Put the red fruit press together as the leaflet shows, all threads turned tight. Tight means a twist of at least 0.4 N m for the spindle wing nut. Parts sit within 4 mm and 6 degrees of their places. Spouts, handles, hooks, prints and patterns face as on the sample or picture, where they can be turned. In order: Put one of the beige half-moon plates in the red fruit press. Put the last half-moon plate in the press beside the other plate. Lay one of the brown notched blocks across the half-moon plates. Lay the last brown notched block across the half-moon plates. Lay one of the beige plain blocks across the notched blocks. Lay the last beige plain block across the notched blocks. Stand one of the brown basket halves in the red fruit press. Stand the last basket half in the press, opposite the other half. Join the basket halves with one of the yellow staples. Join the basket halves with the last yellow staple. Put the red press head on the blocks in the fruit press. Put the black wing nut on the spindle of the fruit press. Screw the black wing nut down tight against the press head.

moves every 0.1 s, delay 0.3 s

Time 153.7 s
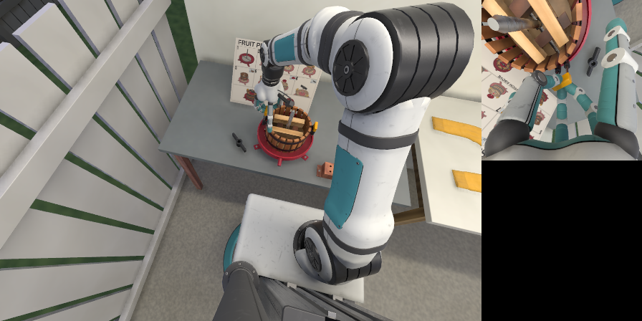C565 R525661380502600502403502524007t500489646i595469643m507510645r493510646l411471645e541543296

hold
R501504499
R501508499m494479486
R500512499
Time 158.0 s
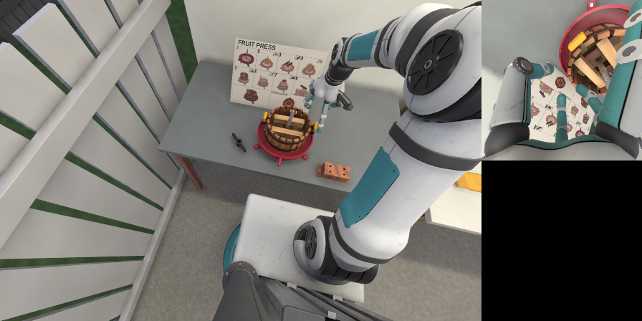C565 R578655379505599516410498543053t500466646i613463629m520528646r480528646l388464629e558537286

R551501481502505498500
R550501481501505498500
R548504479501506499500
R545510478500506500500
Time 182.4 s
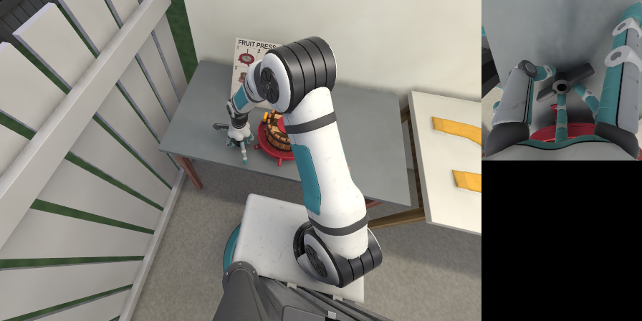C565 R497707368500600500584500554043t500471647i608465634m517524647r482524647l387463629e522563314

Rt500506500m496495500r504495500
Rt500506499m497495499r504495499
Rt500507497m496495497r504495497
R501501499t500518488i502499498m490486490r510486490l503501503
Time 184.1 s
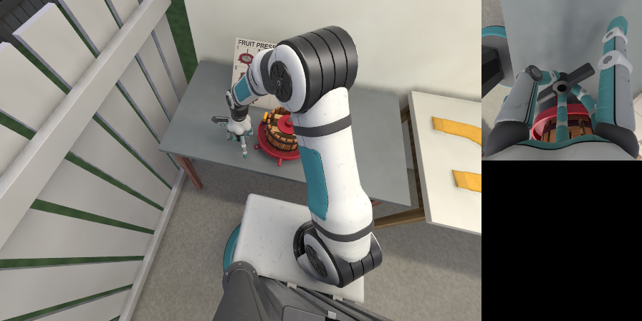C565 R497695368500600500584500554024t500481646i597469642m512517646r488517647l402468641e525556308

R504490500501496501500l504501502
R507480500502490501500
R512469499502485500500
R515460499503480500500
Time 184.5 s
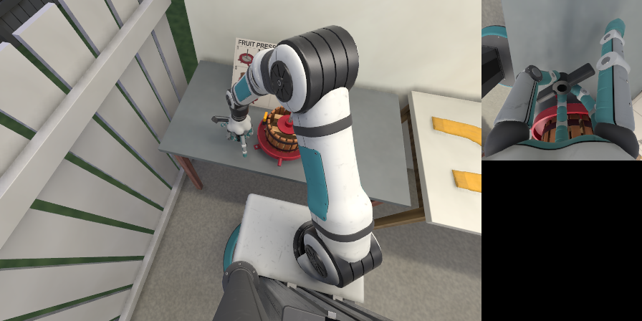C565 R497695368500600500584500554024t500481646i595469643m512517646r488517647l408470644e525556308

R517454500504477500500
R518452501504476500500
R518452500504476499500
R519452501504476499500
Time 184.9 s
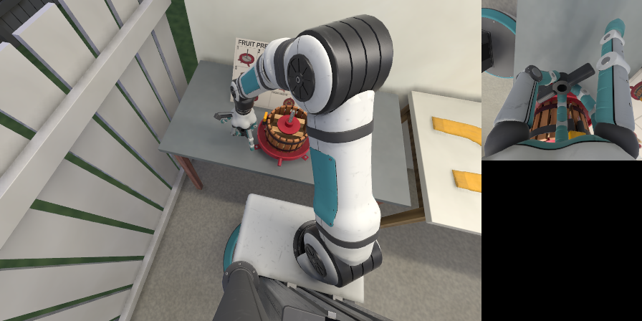C565 R502682368499600503570498571024t500481646i595469643m512517646r488517647l411471645e530548300

R519455500503475499500
R519460501503475498500
R519470501502474497500
R520480501501472496500
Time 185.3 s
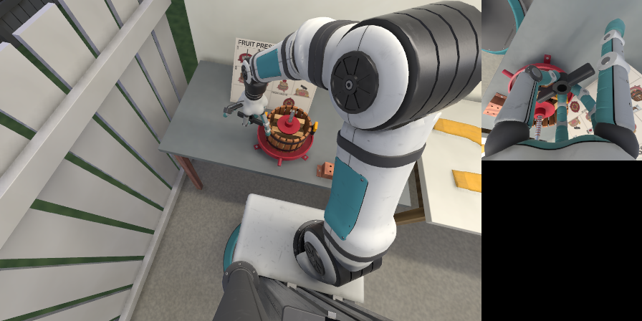C565 R510660370497600509539493592024t500481646i595469643m512517646r488517647l411471645e538538286

R521490502500471496500
R522496502499471496500
R522498501499471497500
R522498501499470497500
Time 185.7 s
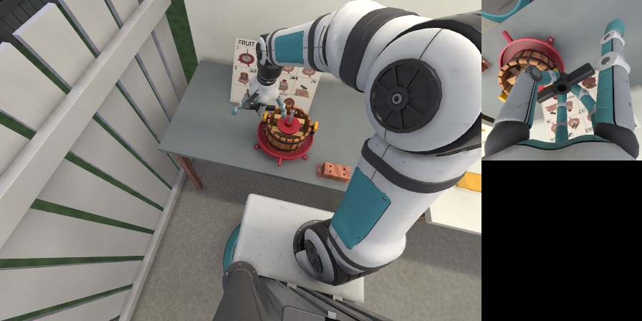C565 R518646370497599511499489599024t500481646i595469643m512517646r488517647l411471645e543534278

R522498501499470496500
R522499501498470496500r515474481
R522499501498470497500
R522498501498471498500
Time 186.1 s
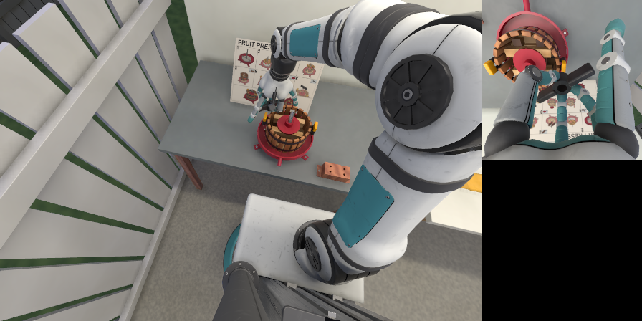C565 R527645371497600508455491589024t500481646i595469643m512517646r488517647l411471645e546534279

R522498501499471498500
R522498501499470498500
R521498501498470498500
R521499501498472499500
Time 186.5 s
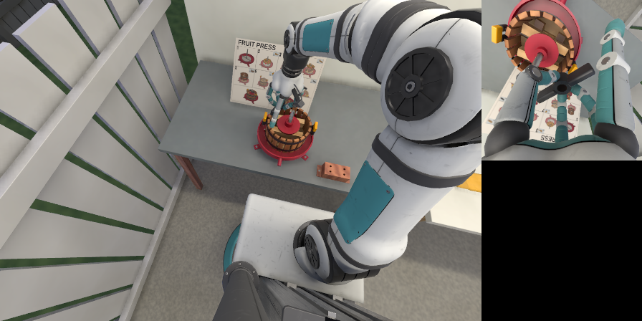C565 R537644372498600504420496560024t500481646i595469643m512517646r488517647l411471645e548535280

R518502500498476499500
R514506500499481499500
R508508500500489499500
R504507499500495500500
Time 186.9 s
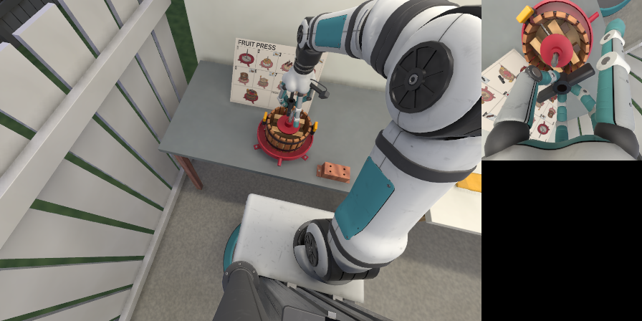C565 R546644373499600501402499520024t500481646i595469643m512517646r488517647l411471645e550535282

R502504498500498500500
hold
hold
hold
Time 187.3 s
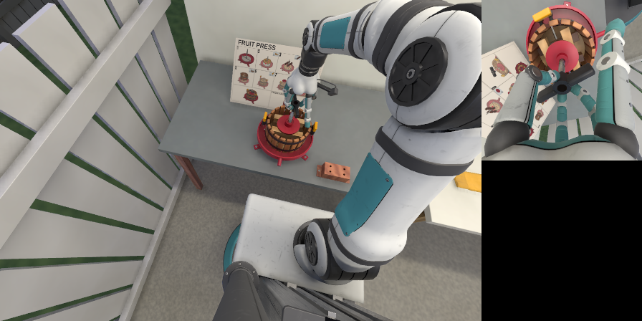C565 R550647373500600500400500500024t500481646i595469643m512517646r488517647l411471645e551536284

R501502499
R501504499t500528480m485475481r514474480
R501505499
R501506499
R501505499500499500500
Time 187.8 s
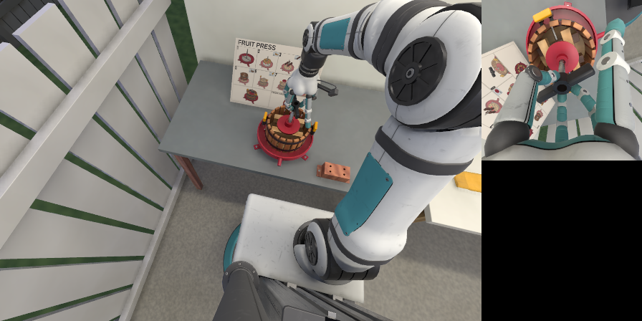C565 R550648373500600500400500500024t500481646i595469643m512517646r488517647l411471645e551536285

R500504499
R500502498m486476482r514475481
hold
hold
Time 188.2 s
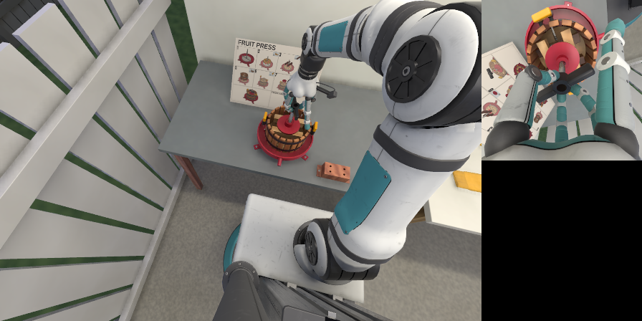C565 R551650373500600499400500499024t500480646i595469643m511516646r488516646l411471645e551537286

hold
R501502499
R501504499
R501505499
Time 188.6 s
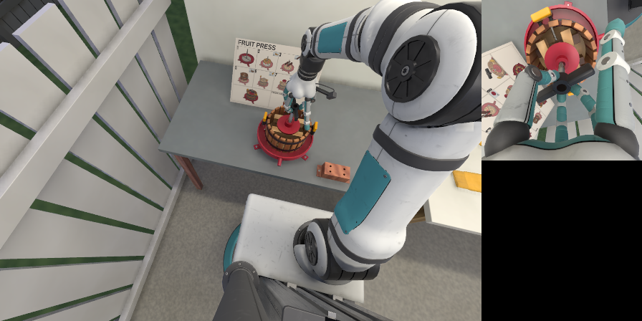C565 R550651373501600499400501499024t500480646i595469643m511516646r488516646l411471645e551537286

R501504499
hold
hold
hold
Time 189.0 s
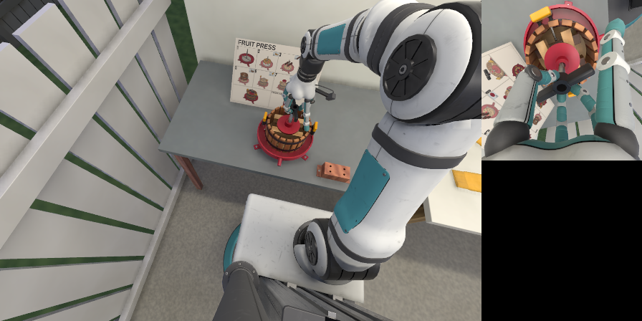C565 R550652373501600499400500499024t500480646i595469643m511516646r488516646l411471645e551537287

R501502499
R501504499
R500505499
R500504499
R501502499
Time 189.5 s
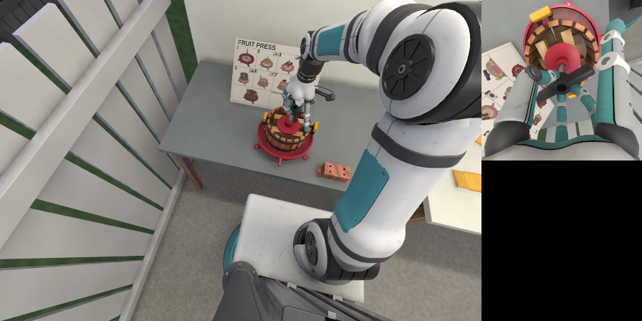C565 R551653373501600500400500499024t500480646i595469643m511516646r488516646l411471645e551537287

hold
hold
R501502499501518501500
R501502499501536500500
R501502499500542500500
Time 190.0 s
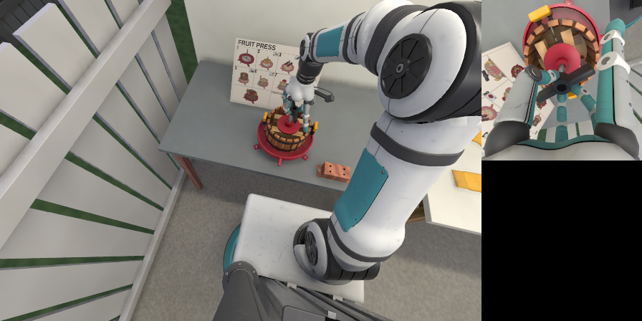C565 R550654373500600500400500499024t500480646i595469643m512516646r488516646l411471645e551538288

R501502499500542500500m484478483r511473482
R501501499500542500500
R501501498500542500500
R501501498500542501500
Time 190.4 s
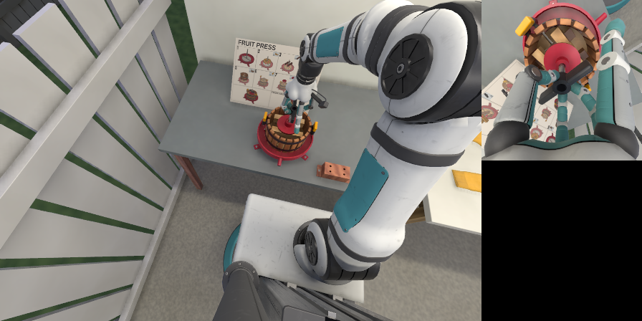C565 R550654373500600500409500540024t500480646i595469643m513515646r490517646l411471645e551538288

R501501498500542501500
R501501498500542500500
R501502498500539500500t500523486i504499498m487484488r509479487
R501502498500524500500t500508496i501499499m496494496r503492496
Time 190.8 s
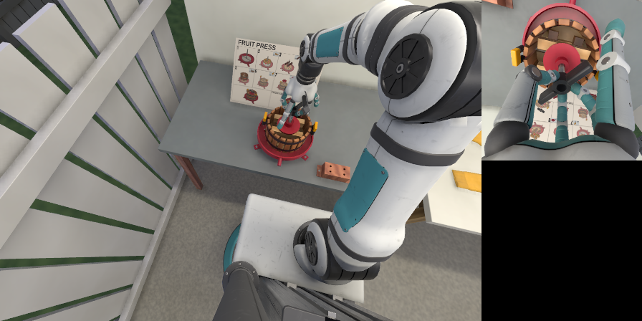C565 R550655373500600500451500587024t500480646i595469643m513515646r489517646l411471645e551538288

R501501498500508500500t500499500i499500500m501500500r500500501
Ri499500501r499500500
Rt500499500i497501502m500500499r499500500
Rm500500499r499500499
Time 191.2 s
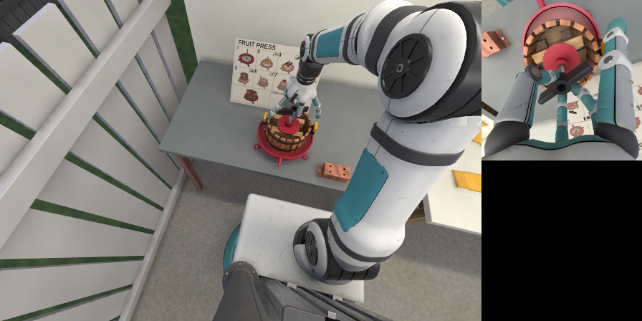C565 R550655373500600500502500600024t500480646i597469642m513515646r489517646l411471645e551538288

Rt500497500i502499499m501502500r498502500l496499498
Rt500493499i509497494m503506500r495505499l489497494
Rt500493500i512496491m503508501r494505500l485495491
Rt500496500i508497494m502505501r496503500l485495491
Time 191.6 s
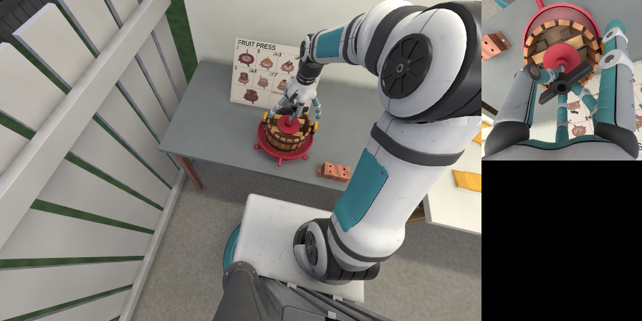C565 R550655373500600500503500600029t500478646i594470644m514517646r488519647l411471645e551538288

R500500499501500500500t500498501i509497492m501503501l488496491
R500498498506500500500t500497500i509497492m502502500r498502500l491497493
R499496497511500500500i507498494m501502500l496499497
R497495497514500500500t500496500m502504500r497503500l496499496
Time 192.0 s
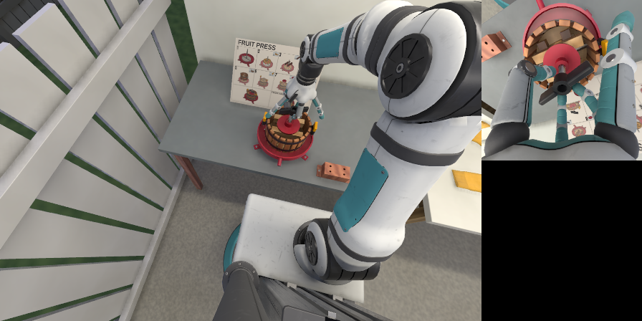C565 R550655373500600500502500600042t500471646i602467639m517523646r483524646l397466637e551538288

R496495497514500500500t500498500i504499497m501502500r499502500l497499497
R494495498514500500500t500496500m503504500r497504500
R491495499514500500500t500498500i504499497m501502500r499502500l497499497
R488495502514500499500t500495500i504499496m503504500r497504500l496499496
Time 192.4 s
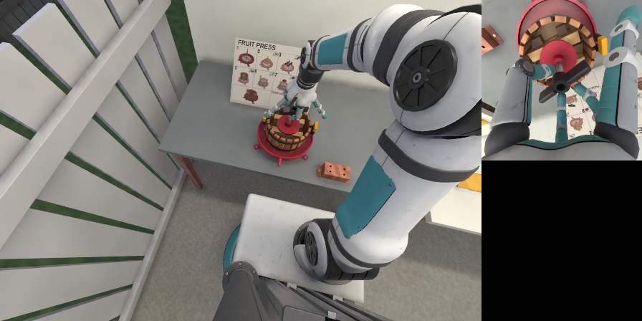C565 R549654373500599514503486599048t500468646i606466635m518526647r481526646l390464632e550535281

R486496508513500499500t500498500i504499496m501502500r499502500l497499497
R487498522508500500500t500495500m503504500r497504500
R491500534t500498500m502502500r499502500l497499497
R505501538t500496500i501499499m503504500r497504500
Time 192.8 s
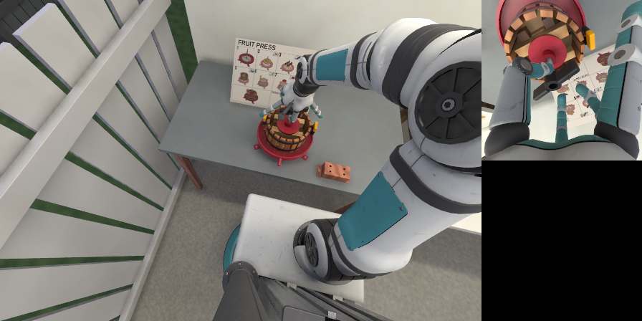C565 R545651374501594534502466594055t500464646i609465633m521529647r479529646l390464632e549532272

R520502533t500499500m502502500r499502500
R533501519t500496500m503504500r497504500
R539500504t500498500m501502500r498502500
R536500487t500494500m503504500r497504500
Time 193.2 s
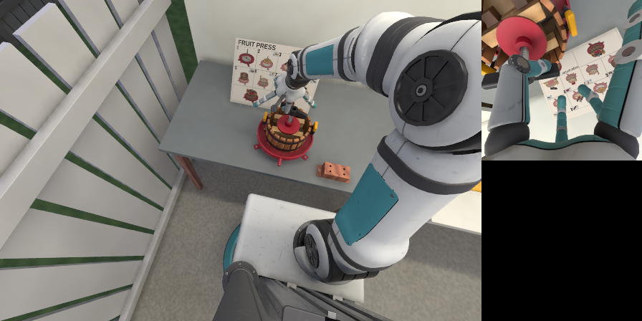C565 R542650387501591540502460591065t500458647i612464629m523532647r477532646l389464631e549534280

R527501474t500497500m501501500r499501500
R511503465t500493500m503504500r497504500
R495503464t500495500m501501500r499501500
R479503471t500491500m503504500r497504500
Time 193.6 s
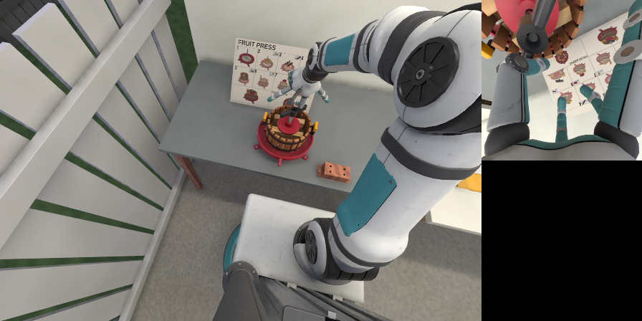C565 R557650390501591541503459591072t500456646i613463629m526536647r474536646l389464631e552535282

R468502483t500494500m501501500r499501500
R464502500t500492500m503504500r497504500
R466501516t500495500
R476501530t500493500m504505500r496505500
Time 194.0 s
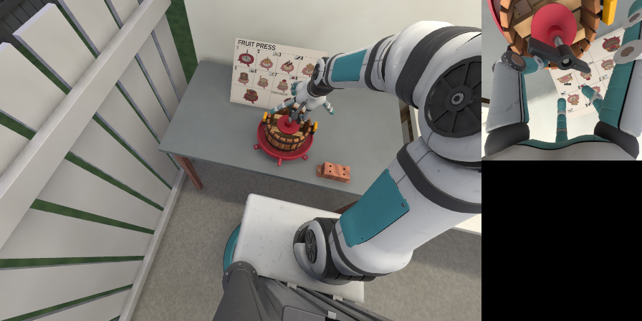C565 R556651377501591541502459591080t500450646i613463629m528538647r472538646l389464630e551532272

R490501538t500497500r498503500
R508502537t500495500m504505500r496505500
R523501532t500498500
R534501518t500496500m504505500r496506500
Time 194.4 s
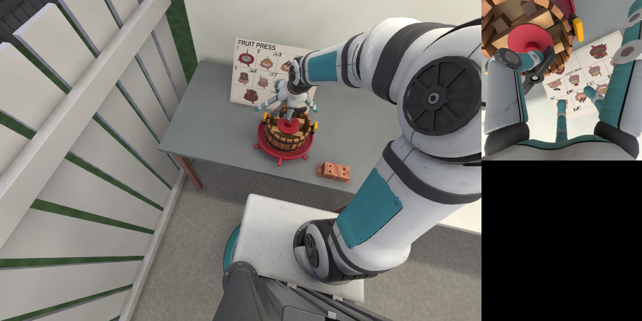C565 R542651383502591541502459591093t500441646i613463629m531542647r469542646l388464630e548533277

R538501503t500499500m502503500r498504500
R534500486t500496500m503505500r496505500
R526501472t500498500m502503500r498503500
R510501465t500494500m503505500r497504500
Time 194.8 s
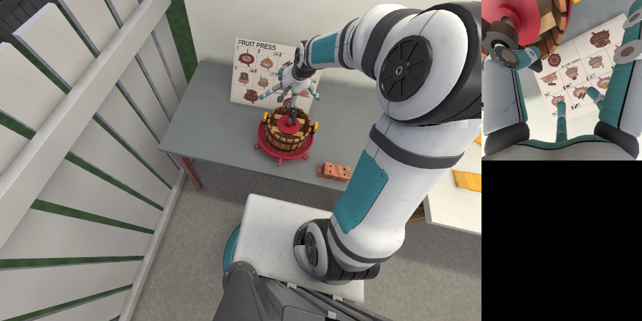C565 R550652396501592540503460592105t500436646i613463629m534547647r466547646l388464630e550537287

R493502465t500496500m502502500r499502500
R477502473t500493500m503504500r497504500
R468502485t500497500m501501500r499501500
R465502502t500494499m503504500r497504500
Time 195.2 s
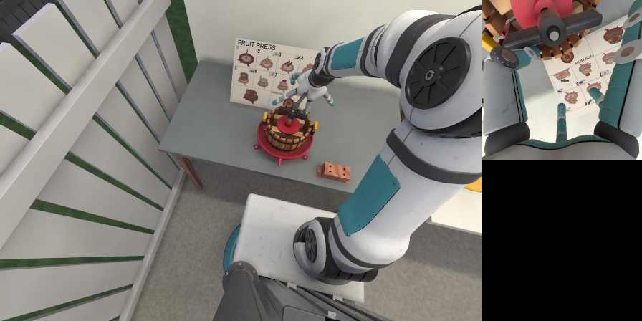C565 R560652387501591541502459591113t500434646i613463629m537551647r463551647l388464630e553534280

R467502514t500492499m504505500r496505500
R480501512t500492499m504506500r496506500
R494500504
Rt500501501
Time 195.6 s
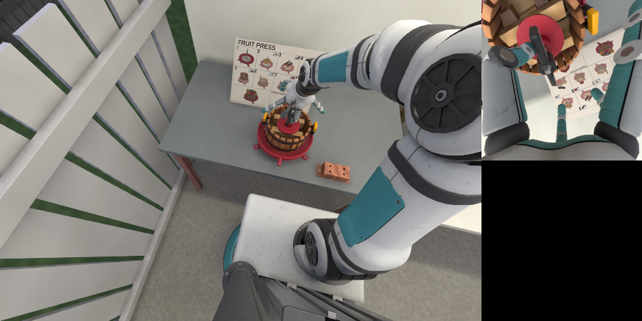C564 R547652381502591541502459591121t500428646i613463629m539554647r461554647l388464630e550533276

Rt500504501
R500501501r499501500
R498501517t500501501m502502500r498502500
R498500533
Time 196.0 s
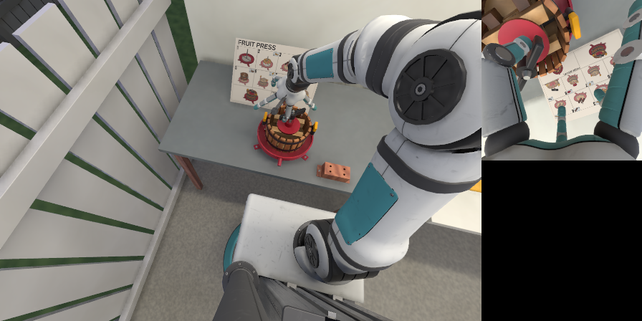C565 R542652384501591541502459591135t500421646i613463629m543560647r457560647l388464630e548534278

R509501537t500499501m503504500r497504500
R522501532t500502501m501502500r499502500
R532501518t500499500m503504499r497504500
R537501504t500501500m501501500r499501500
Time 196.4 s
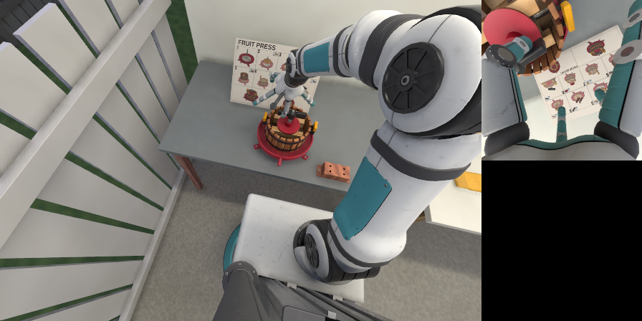C565 R541652392501591540502460591138t500421646i613463629m544561647r455561647l388464630e548536285

R534500488t500496500m503504500r497504500
R526501475t500498500m501501500r500501500
R512501467t500494499m502503500r498503500
R498502465t500496499m500501500r500501500
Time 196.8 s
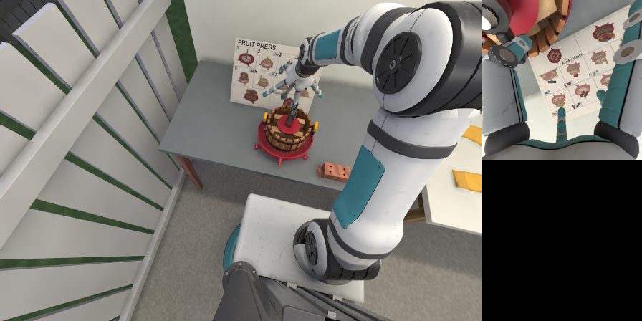C565 R554653400501591540503460591144t500420647i613463629m547564647r453565647l388464630e552539290

R483502471t500492498m503504500r497503500
R471502480t500495499m500501500r499500500
R465502495t500492498m502503500r498503500
R465502510t500492499m503503500r497504500
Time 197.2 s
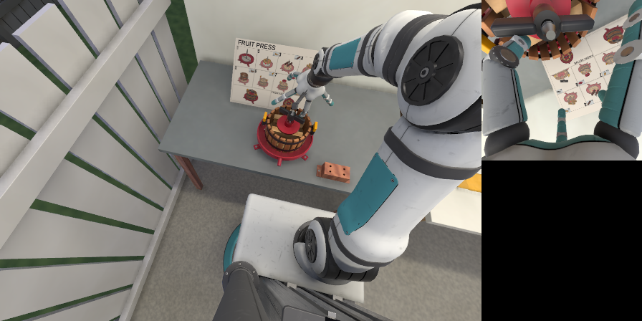C565 R559653388501591541502459591150t500418647i613463629m549567647r451568647l388464630e553535282

R474502523t500496500
R485502532t500501501r499502500
R501502535t500505502
R515502532t500506503
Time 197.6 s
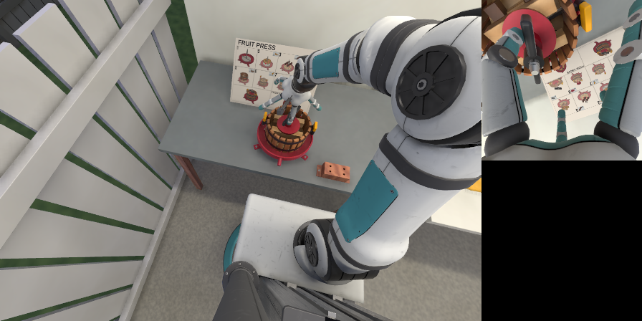C565 R545654386502591541502459591158t500408645i613463629m551571647r448571647l388464630e549535281

R528502521t500506503
R536502509t500505502
R536501493
R531501479
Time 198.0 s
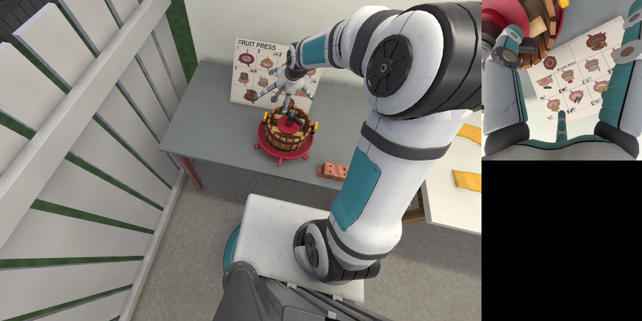C565 R544654400501592540502460592158t500408646i613463629m553573647r447573647l388464630e549540291

R519502467
R505503462t500499500
R489503465t500498499
R476503473t500497499
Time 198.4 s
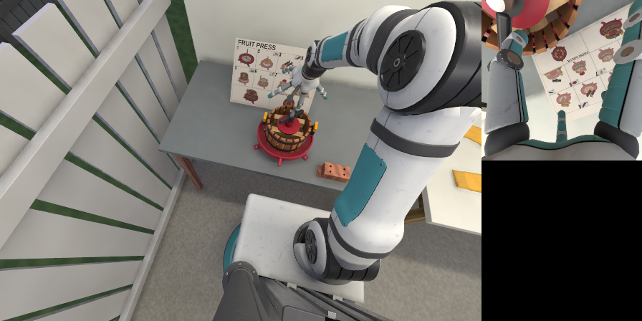C565 R559655398501591541503459591158t500414648i613463629m553573647r447573647l388464630e553539290

R467503486
R464502501t500497499
R469502516
R479502528
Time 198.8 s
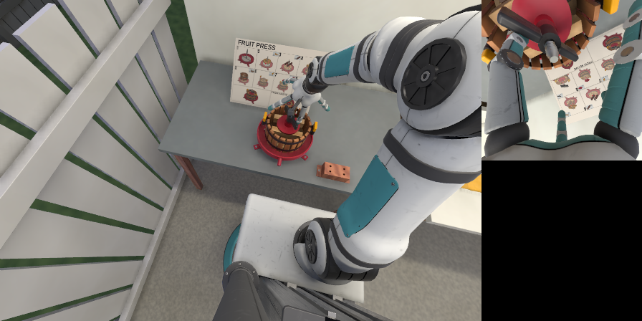C565 R555656385501591541502459591158t500414648i613463629m553573647r447573647l388464630e552535281

R494503534
R507502535
R516501528
R519501518
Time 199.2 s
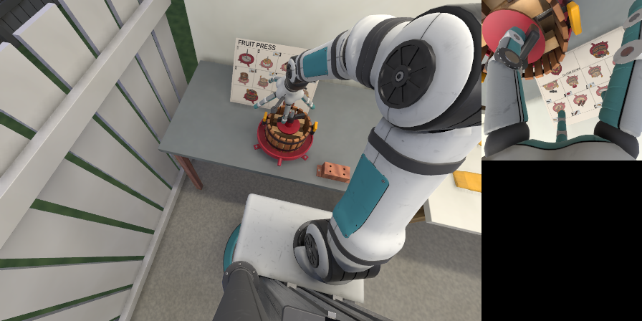C565 R542657391502591541502459591158t500409646i613463629m553572647r447573647l388464630e548537286

R516501509t500502501
R511501503
R510500500
R511500499
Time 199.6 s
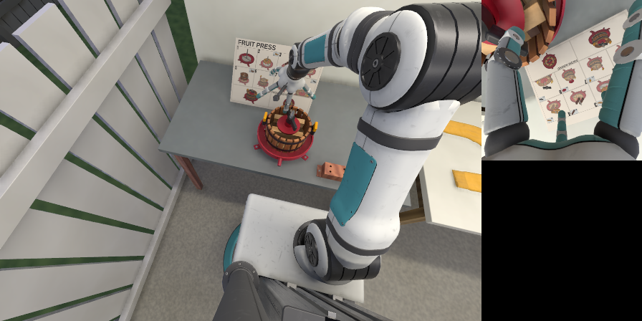C565 R547658403501592540502460591158t500409646i613463629m553572647r447573647l388464630e549542295

R511500498
R509501497
R506501498
hold
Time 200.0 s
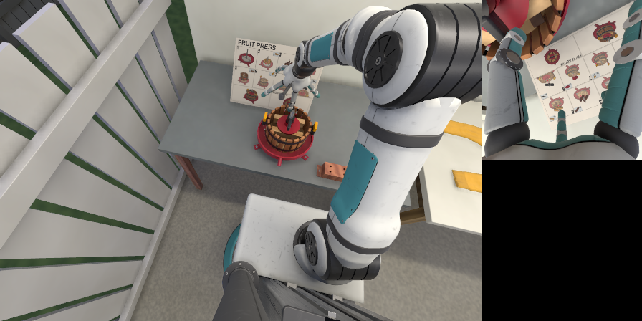C565 R551658404501591541503459591158t500411647i613463629m553572647r447573647l388464630e551542296

Rt500499500
Rt500499499
R503500498
R504500498t500499499
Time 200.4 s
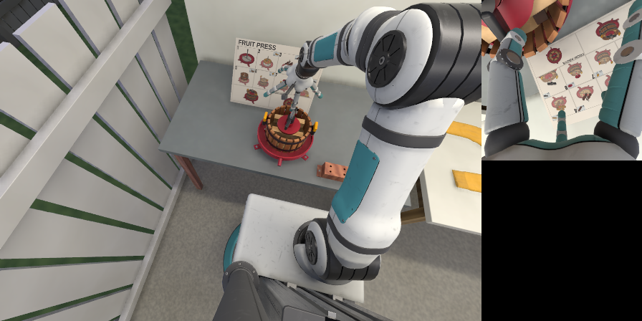C565 R553658404501591541504459591158t500411647i613463629m553572647r447573647l388464630e552542296

R506500497
R508500496
R508501496
hold
R506501497
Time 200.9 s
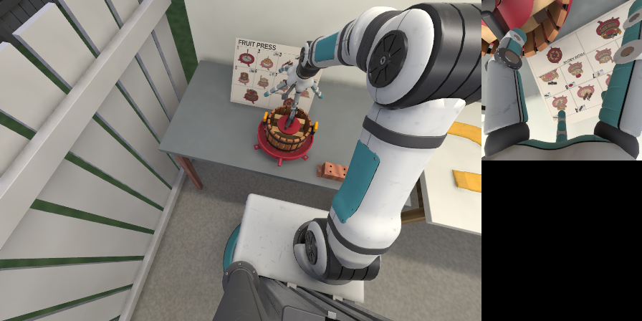C565 R554657404501591541505459591158t500411647i613463629m553572647r447573647l388464630e552542295

hold
hold
R502501498
R499500499
